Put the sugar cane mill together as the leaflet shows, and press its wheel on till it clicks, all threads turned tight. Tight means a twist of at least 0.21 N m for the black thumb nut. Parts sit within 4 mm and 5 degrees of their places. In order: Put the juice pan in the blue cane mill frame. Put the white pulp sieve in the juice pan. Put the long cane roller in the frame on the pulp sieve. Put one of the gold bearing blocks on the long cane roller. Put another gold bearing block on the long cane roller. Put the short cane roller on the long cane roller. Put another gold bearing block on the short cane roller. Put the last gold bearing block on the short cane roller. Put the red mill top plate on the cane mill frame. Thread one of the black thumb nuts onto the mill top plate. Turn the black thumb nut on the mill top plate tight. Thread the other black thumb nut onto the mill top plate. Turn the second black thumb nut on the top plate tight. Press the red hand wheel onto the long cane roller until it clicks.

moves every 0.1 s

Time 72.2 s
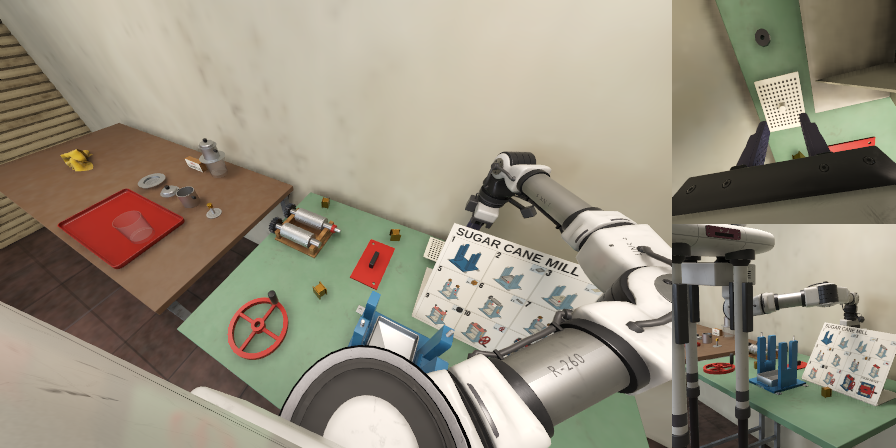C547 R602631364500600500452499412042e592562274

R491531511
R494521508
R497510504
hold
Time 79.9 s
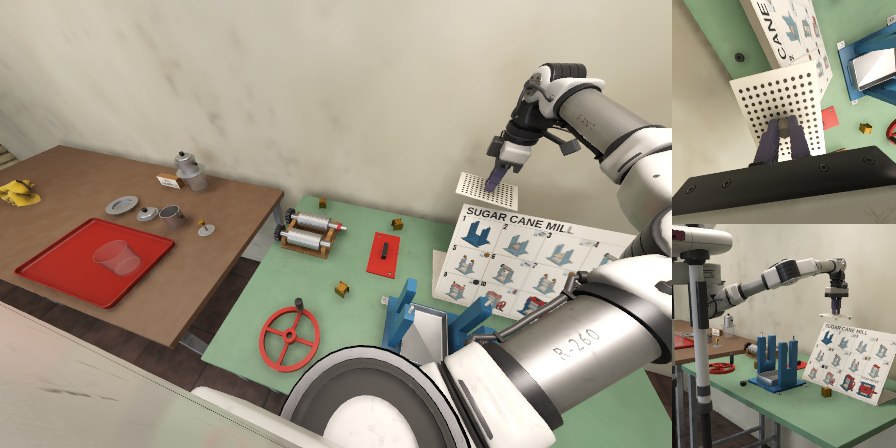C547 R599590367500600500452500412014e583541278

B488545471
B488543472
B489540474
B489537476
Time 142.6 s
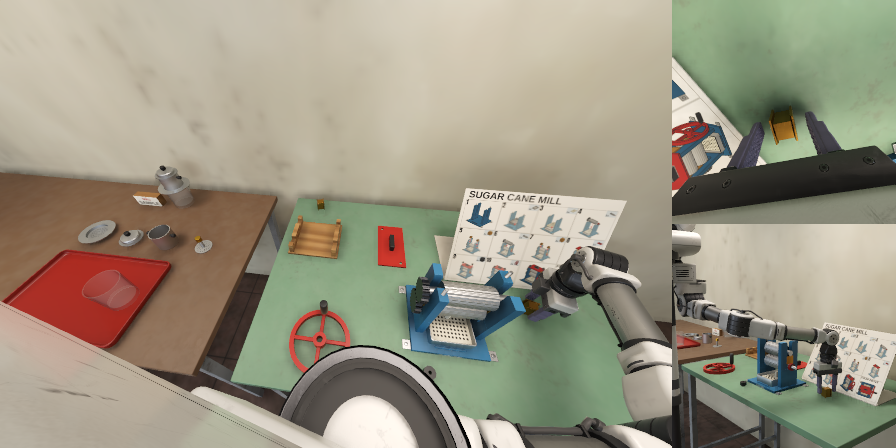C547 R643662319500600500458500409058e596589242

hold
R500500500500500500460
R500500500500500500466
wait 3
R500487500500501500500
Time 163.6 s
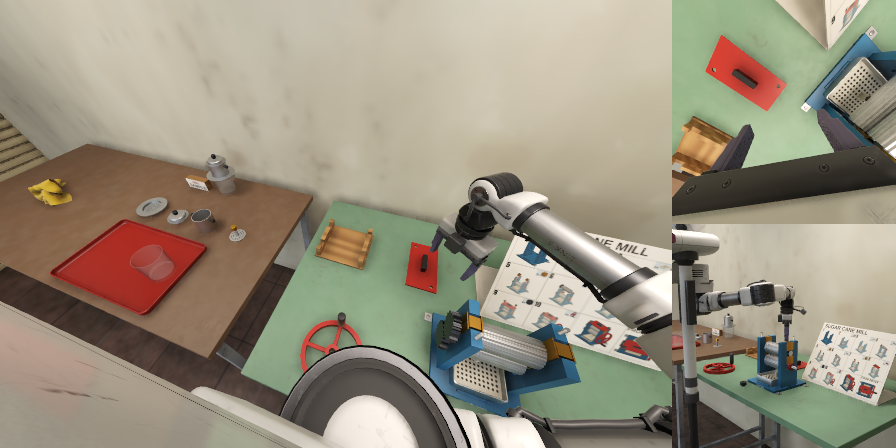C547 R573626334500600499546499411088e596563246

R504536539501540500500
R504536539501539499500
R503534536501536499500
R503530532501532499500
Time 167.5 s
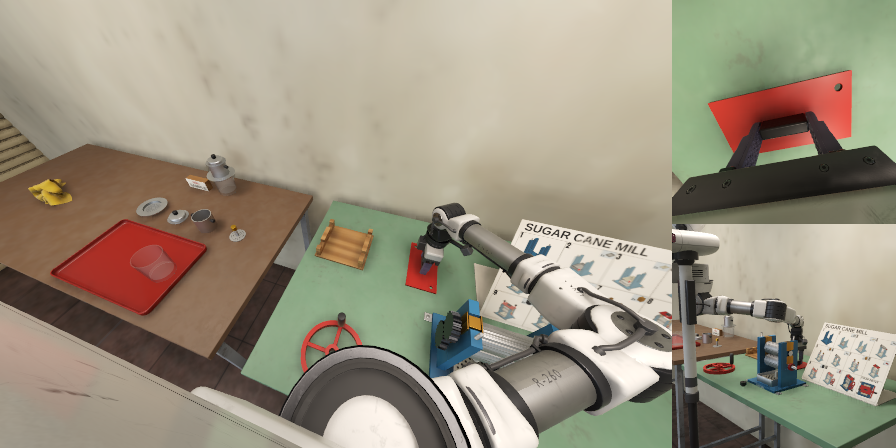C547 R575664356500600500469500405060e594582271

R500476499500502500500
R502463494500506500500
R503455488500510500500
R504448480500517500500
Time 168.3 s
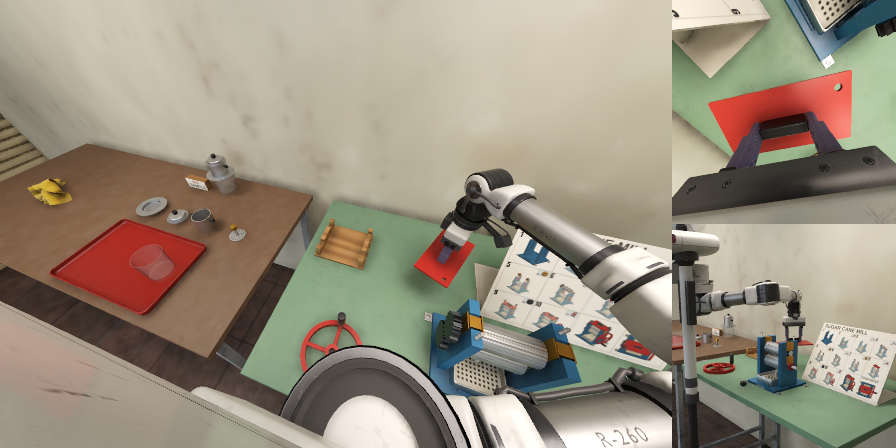C547 R578626341500600501429501430060e595562254

R505443469500527500500
R506444466500528500500
R507447463500529500500
R508455457500530500500
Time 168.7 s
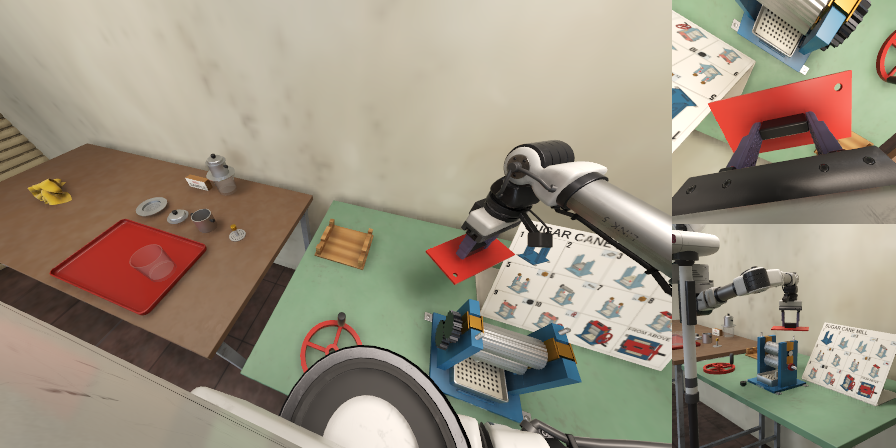C547 R580605327501600501407501463060e592549239

R509464450500530501500e487489449
R510475444500530501500e488504444
R511485440500529500500
R511493439500528500500
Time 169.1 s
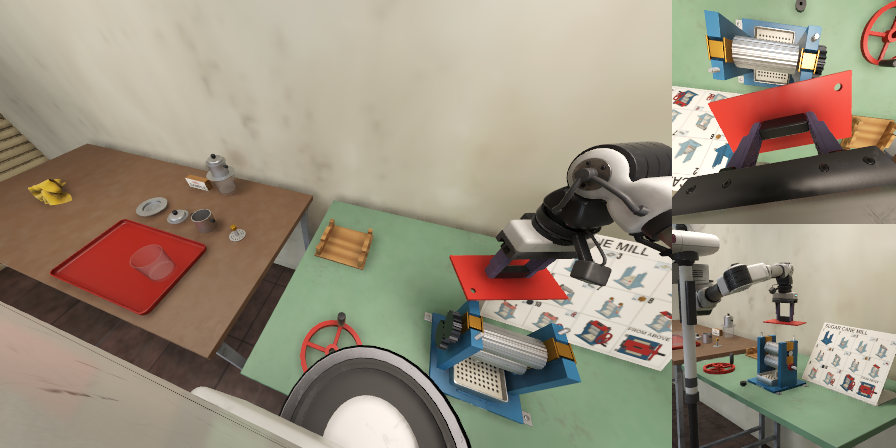C547 R584596305501600501400501503060e586547217

R510498441500526500500
R508503451500521500500
R507508464500516500500
R504514479500509500500
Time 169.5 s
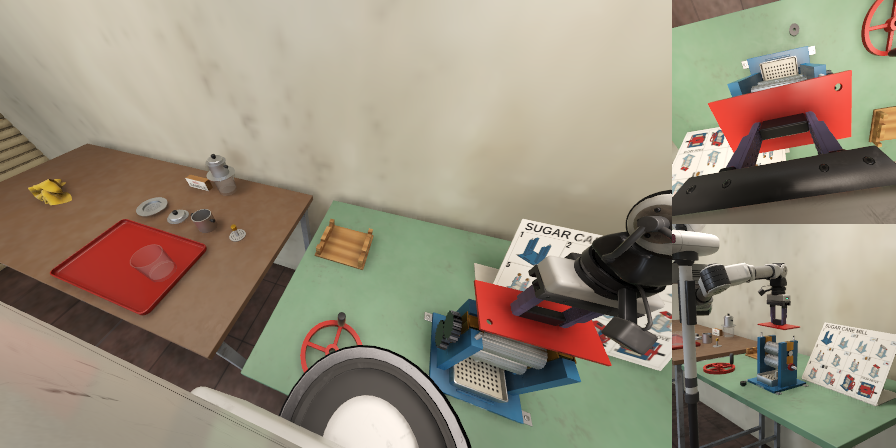C547 R588598287501600501405501530060e576547198

R502516490500504500500
R500511497
hold
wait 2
R500499500
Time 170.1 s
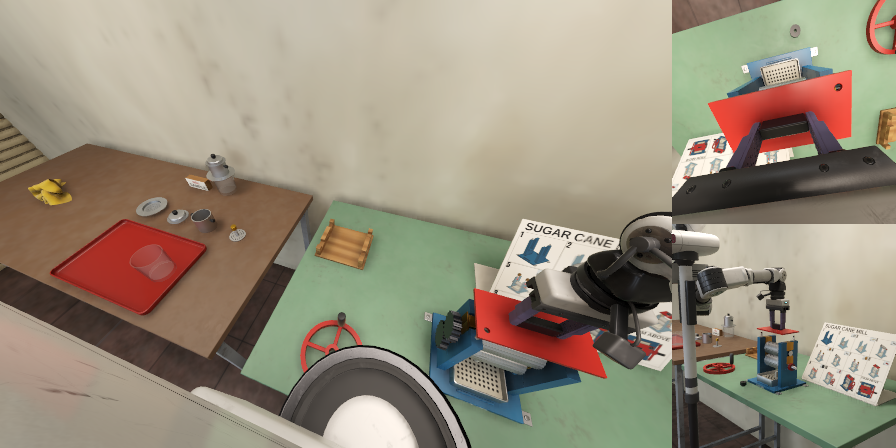C547 R588602285501600501405501532060e575550195

hold
hold
R500504499
R500508499499501501500
R500507499
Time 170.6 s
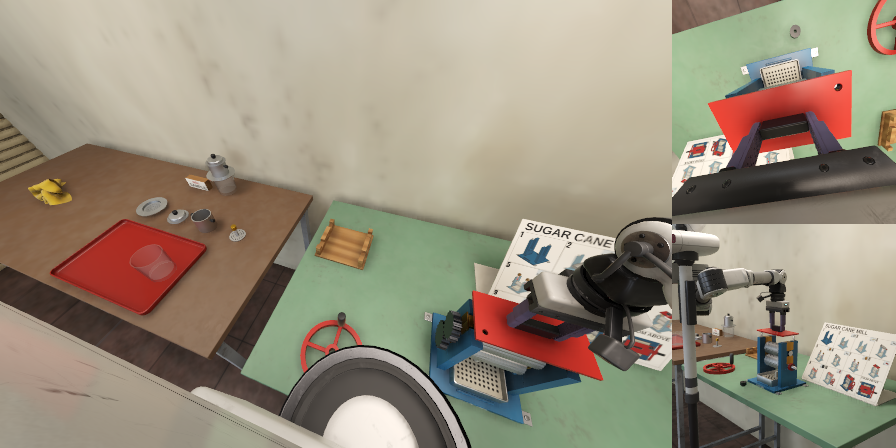C547 R588605285500600500405500532060e575550195

R500502500500500500500
hold
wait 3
R500499500
R500501500
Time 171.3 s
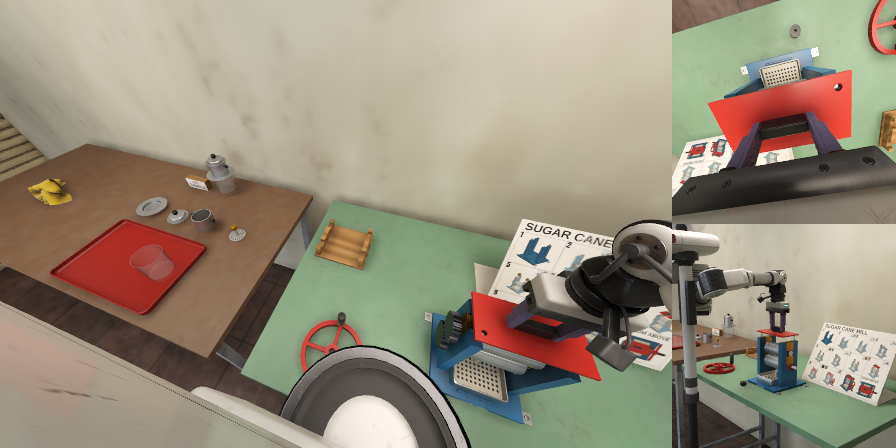C547 R588605285501600500405501532060e575551195

R500503500
R499504500
R499504500
R500504500
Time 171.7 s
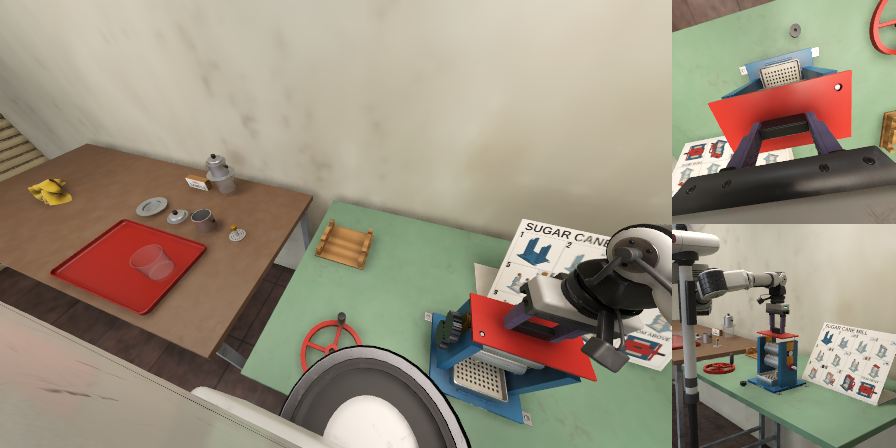C547 R588607285501600500405501532060e576551195

R500504500
R500504499
R500504499
R500504500
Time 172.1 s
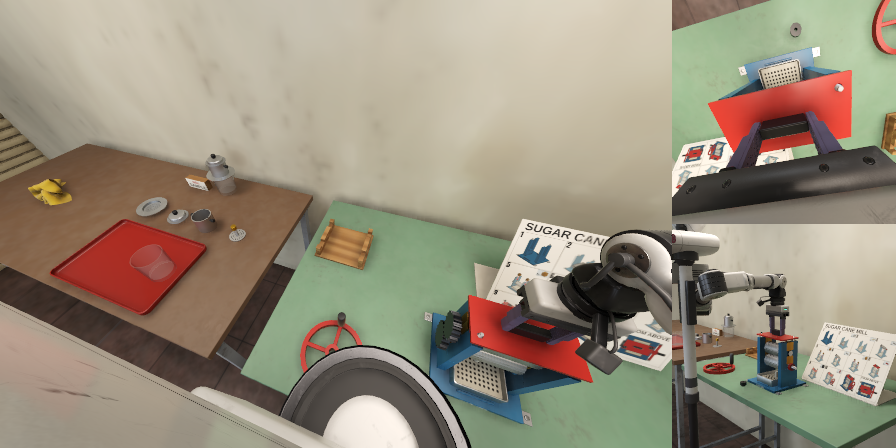C547 R588609285501600500405501532060e576552195

R500504500
R500504500
R500504500
R500504500
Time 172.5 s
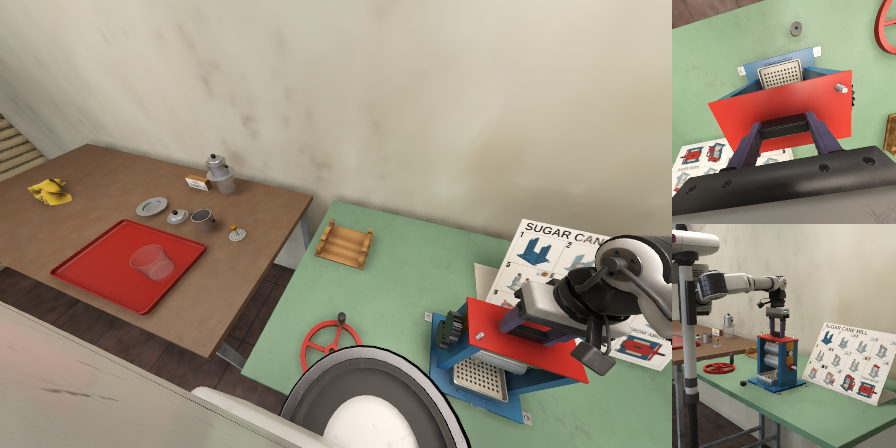C547 R588611285500600500405500532060e576553195

R500505500
R500499500500500500500
hold
hold
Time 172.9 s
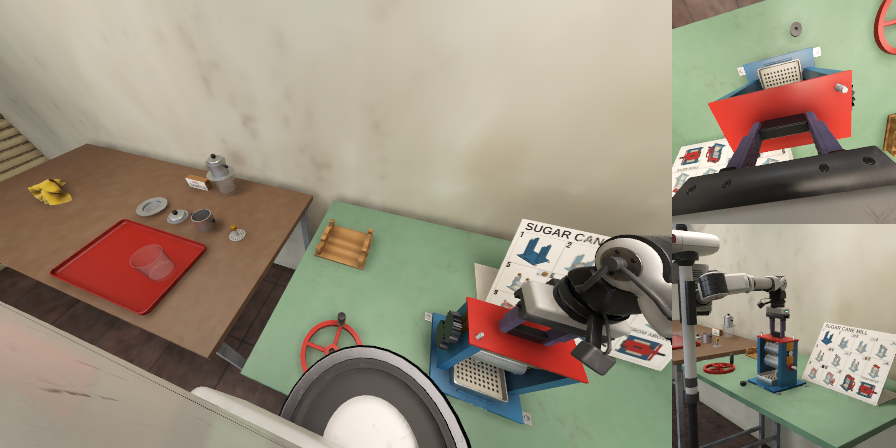C547 R588611285500600500405500532060e576553195

hold
hold
hold
R500500500500500500515
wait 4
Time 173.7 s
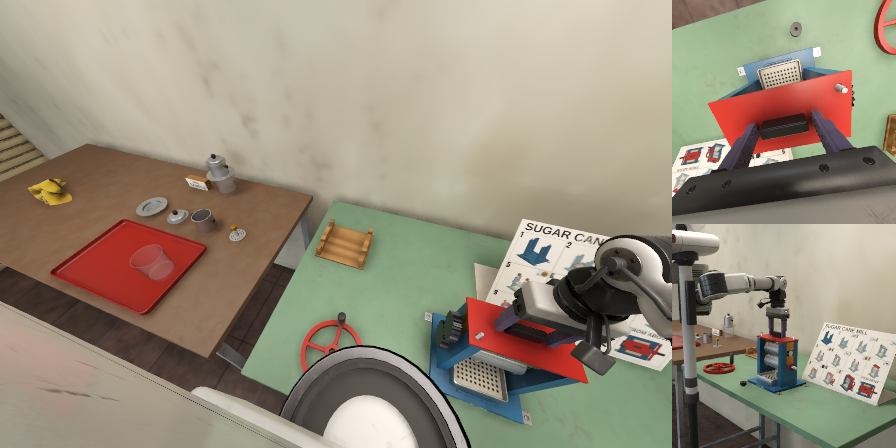C547 R588611285500600500405500532075e576553195

hold
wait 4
R500491500
R500481500
R500471500
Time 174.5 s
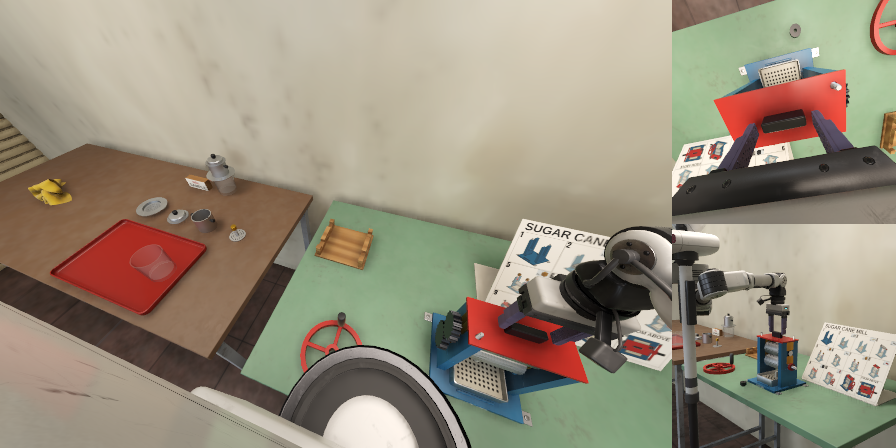C547 R588608285500600500405500532075e576552195

R500468500
R500472500
R500479500
R500489500
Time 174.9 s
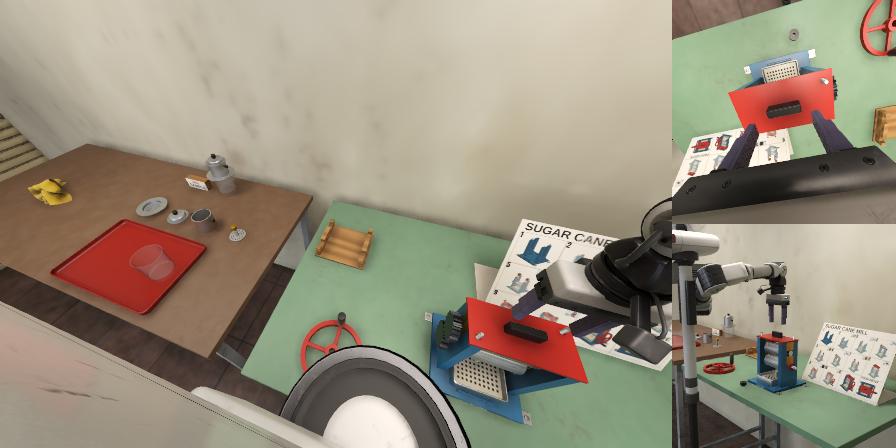C547 R588597285500600500405500532075e574547196

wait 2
R500500500
B500498499
B501495498
B502490497
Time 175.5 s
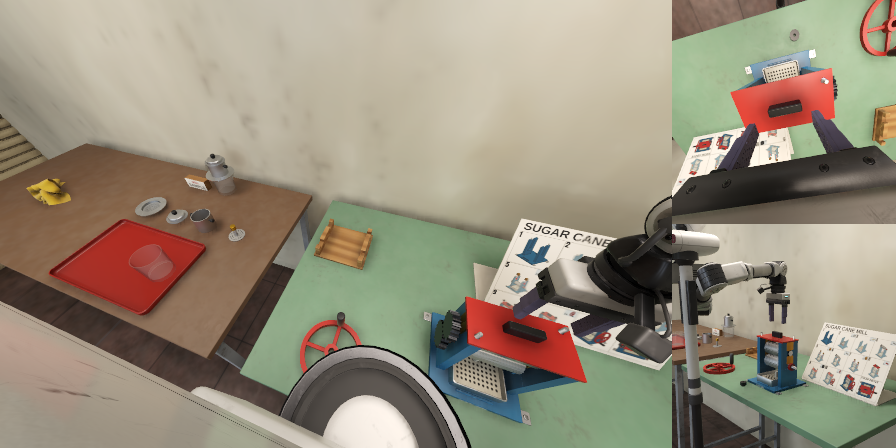C547 R588596285500600500405500532075e575547196

B503486497
B503482496
B504478494
B505474492
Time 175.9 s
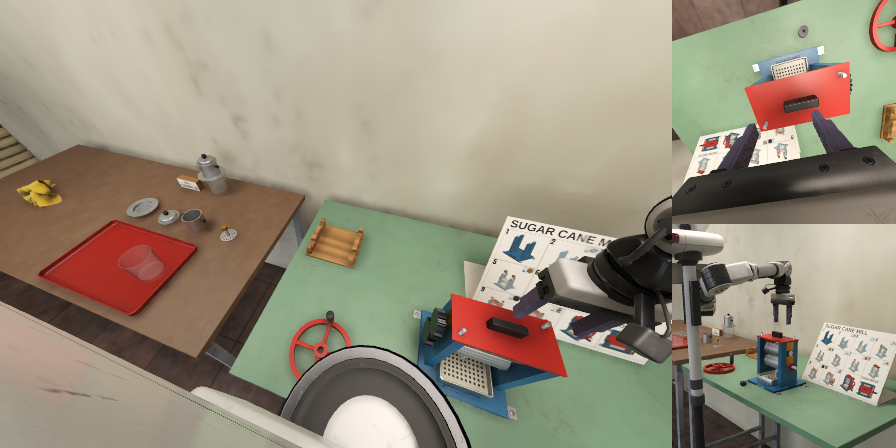C547 R588596285500600500405500532075e575547196

B506471492
B506468491
B506465491
B507462489
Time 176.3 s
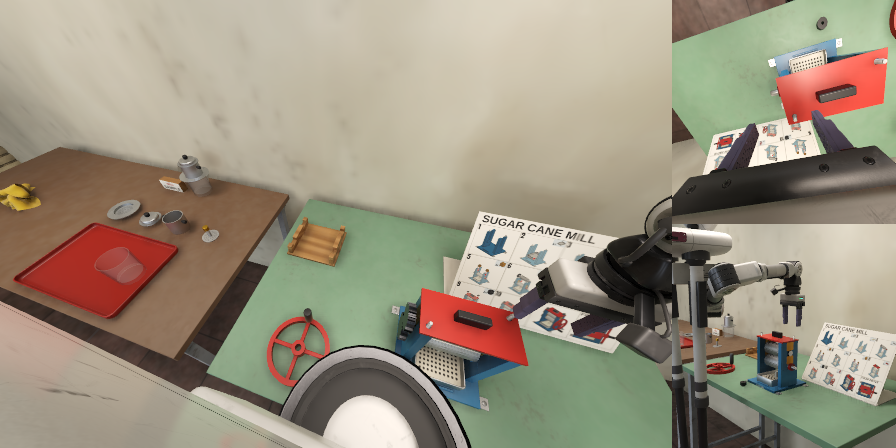C547 R588596285500600500405500532075e574547196

B507459489
B508457488
B508456488
B508455487
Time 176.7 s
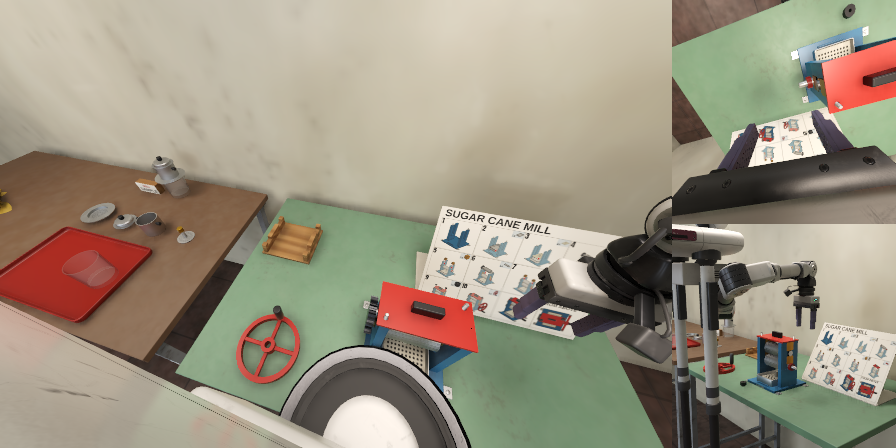C547 R588596285500600500405500532075e574547196

B508453487
B508452487
B509452487
B509453487
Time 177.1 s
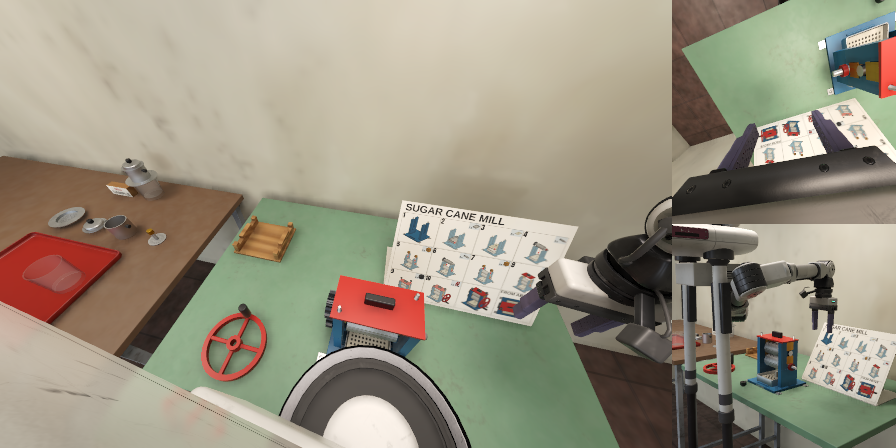C547 R588596285500600500405500532075e574547196

B509453487
B508453487
B508454487
B508456488
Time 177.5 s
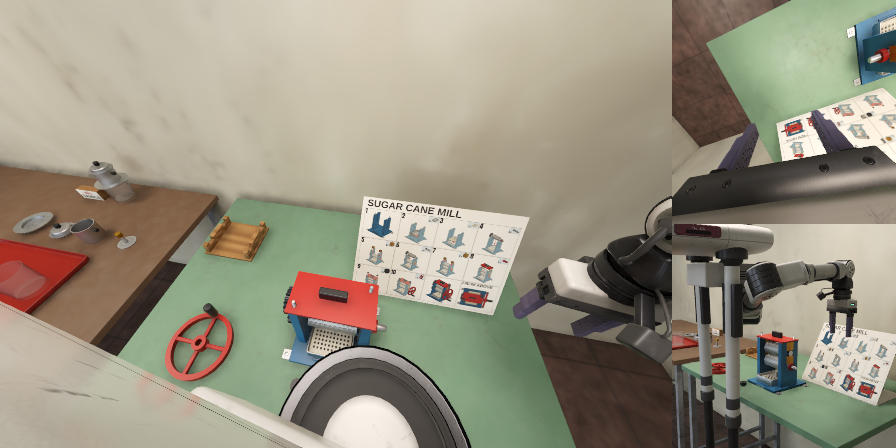C547 R588596285500600500405500532075e574547196

B507458489
B507460489
B507463489
B507466490
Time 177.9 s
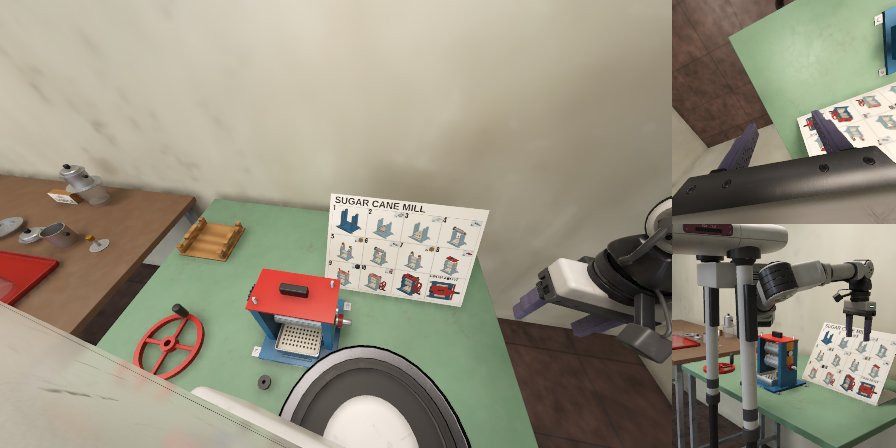C547 R588596285500600500405500532075e574547196

B506469492
B505472493
B504475493
B503479494
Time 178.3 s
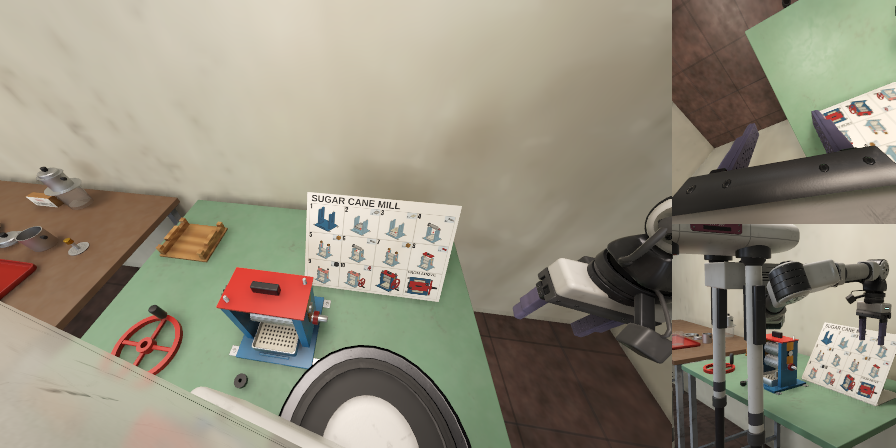C547 R588596285500600500405500532075e574547196

B503483495
B503487496
B502491497
hold
